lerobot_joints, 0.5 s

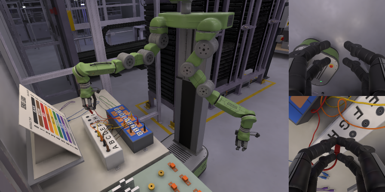R joints 1 55 28 17 45 -125 4, 695 -206 1010, -1 2 -100, 78 63 0, 0, tips 18 -6 147, 18 5 147, -18 7 147, -18 -10 147. L joints 105 -33 63 40 156 83 -101, 4 490 670, 0 1 -100, 89 46 0, 24, tips 18 20 146, 18 -20 147, -18 -20 147, -18 20 147. Torso joints 740. Base. Camera 1024 724 1586, -56 -67 -49, -75 66 -6
{"right_j1.pos": 1.3, "right_j2.pos": 55.0, "right_j3.pos": 27.9, "right_j4.pos": 17.1, "right_j5.pos": 45.4, "right_j6.pos": -125.5, "right_j7.pos": 4.0, "right_grip.pos": 0, "right_thumb_x.pos": 18.3, "right_thumb_y.pos": -5.6, "right_thumb_z.pos": 146.6, "right_index_x.pos": 18.4, "right_index_y.pos": 5.3, "right_index_z.pos": 146.6, "right_middle_x.pos": -18.4, "right_middle_y.pos": 6.5, "right_middle_z.pos": 147.2, "right_ring_x.pos": -18.4, "right_ring_y.pos": -9.5, "right_ring_z.pos": 147.3, "left_j1.pos": 105.0, "left_j2.pos": -32.9, "left_j3.pos": 63.2, "left_j4.pos": 40.0, "left_j5.pos": 156.3, "left_j6.pos": 82.9, "left_j7.pos": -101.2, "left_grip.pos": 19, "left_thumb_x.pos": 18.5, "left_thumb_y.pos": 19.8, "left_thumb_z.pos": 146.5, "left_index_x.pos": 18.4, "left_index_y.pos": -19.7, "left_index_z.pos": 146.6, "left_middle_x.pos": -18.4, "left_middle_y.pos": -19.8, "left_middle_z.pos": 146.6, "left_ring_x.pos": -18.4, "left_ring_y.pos": 19.7, "left_ring_z.pos": 146.6, "t1.pos": 739.6, "forward.pos": 0.0, "left.pos": 0.0, "turn_left.pos": 0.0}

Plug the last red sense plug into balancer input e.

{"right_j1.pos": -8.5, "right_j2.pos": 41.3, "right_j3.pos": 33.5, "right_j4.pos": 34.3, "right_j5.pos": 35.8, "right_j6.pos": -120.9, "right_j7.pos": -22.2, "right_grip.pos": 0, "right_thumb_x.pos": 18.3, "right_thumb_y.pos": 3.9, "right_thumb_z.pos": 142.4, "right_index_x.pos": 18.4, "right_index_y.pos": -7.9, "right_index_z.pos": 140.6, "right_middle_x.pos": -18.4, "right_middle_y.pos": -8.8, "right_middle_z.pos": 139.5, "right_ring_x.pos": -18.4, "right_ring_y.pos": 6.3, "right_ring_z.pos": 139.9, "left_j1.pos": 105.0, "left_j2.pos": -32.9, "left_j3.pos": 63.2, "left_j4.pos": 40.0, "left_j5.pos": 156.3, "left_j6.pos": 82.9, "left_j7.pos": -101.2, "left_grip.pos": 19, "left_thumb_x.pos": 18.5, "left_thumb_y.pos": 19.9, "left_thumb_z.pos": 146.5, "left_index_x.pos": 18.4, "left_index_y.pos": -19.6, "left_index_z.pos": 146.6, "left_middle_x.pos": -18.4, "left_middle_y.pos": -19.7, "left_middle_z.pos": 146.5, "left_ring_x.pos": -18.4, "left_ring_y.pos": 19.4, "left_ring_z.pos": 146.5, "t1.pos": 739.6, "forward.pos": 0.1, "left.pos": -0.2, "turn_left.pos": 0.0}
